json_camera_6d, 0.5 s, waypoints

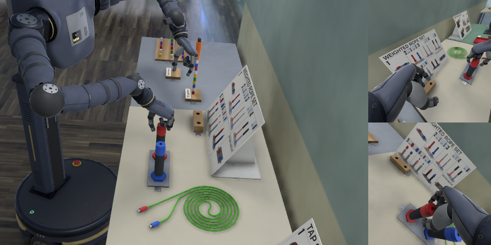R -84 20 1464, -9 81 58, 97 -5 23, 26, tips 15 18 124, 15 76 125, 6 43 74, -10 41 64, -22 40 58. L -10 -215 1642, -31 94 17, -86 -35 37, 32, tips 14 -14 124, 15 -79 126, 6 -43 74, -10 -40 66, -22 -39 60. Base. Camera 1024, 9 -81 -58
{"right": {"position": [-0.084, 0.020, 1.464], "rotation": [-0.210, -0.582, 0.785, 0.973, -0.047, 0.226], "gripper": 0.026, "thumb": [0.015, 0.018, 0.124], "index": [0.015, 0.076, 0.125], "middle": [0.006, 0.043, 0.074], "ring": [-0.010, 0.041, 0.064], "little": [-0.022, 0.040, 0.058]}, "left": {"position": [-0.010, -0.215, 1.642], "rotation": [-0.401, 0.030, -0.915, -0.862, -0.350, 0.367], "gripper": 0.032, "thumb": [0.014, -0.014, 0.124], "index": [0.015, -0.079, 0.126], "middle": [0.006, -0.043, 0.074], "ring": [-0.010, -0.040, 0.066], "little": [-0.022, -0.039, 0.060]}, "base": [0.000, 0.000, 0.000]}

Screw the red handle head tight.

{"right": {"position": [-0.084, 0.020, 1.462], "rotation": [-0.780, -0.423, 0.460, 0.618, -0.407, 0.673], "gripper": 0.026, "thumb": [0.015, 0.018, 0.124], "index": [0.015, 0.075, 0.125], "middle": [0.006, 0.043, 0.074], "ring": [-0.010, 0.040, 0.065], "little": [-0.021, 0.039, 0.059]}, "left": {"position": [-0.010, -0.214, 1.642], "rotation": [-0.401, 0.030, -0.915, -0.862, -0.350, 0.366], "gripper": 0.032, "thumb": [0.015, -0.014, 0.124], "index": [0.015, -0.079, 0.126], "middle": [0.006, -0.043, 0.074], "ring": [-0.010, -0.041, 0.066], "little": [-0.021, -0.039, 0.060]}, "base": [0.000, 0.000, 0.000]}
